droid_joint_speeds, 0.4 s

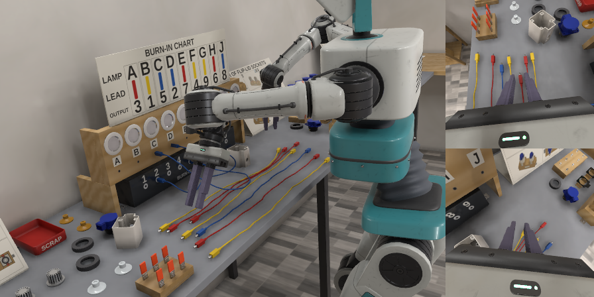R joints 108 43 -121 118 69 -91 -46, 460 -305 890, 27 -47 -84, -86 -51 1, 24. L joints 90 22 -110 91 -107 101 -28, 485 231 834, 8 56 -82, 99 -15 0, 26. Torso joints 333. Base. Camera -138 1121 1393, 47 -81 -35, -88 -46 -11

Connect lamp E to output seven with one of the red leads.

[-0.09, 0.15, -0.04, -0.04, 0.09, -0.19, 0.49, 0.82, 0.00, 0.00, 0.00, 0.00, 0.00, 0.00, 0.00, 0.80, 0.000, 0.000, 0.000, 0.000]
